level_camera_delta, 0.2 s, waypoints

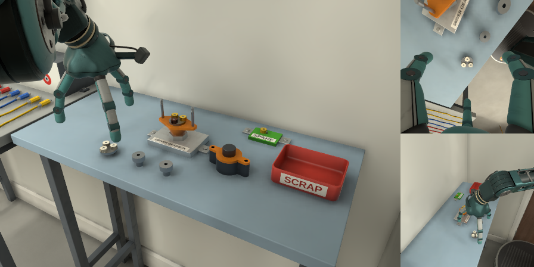R -196 304 570, 0 100 0, -49 0 -87, 146, tips 0 -81 153, 71 41 153, -71 41 153. Base. Camera 393, -1 52 85, 100 1 0

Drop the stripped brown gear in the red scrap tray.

R501493500500500500478t500511500i490494500m510494500 B500500500
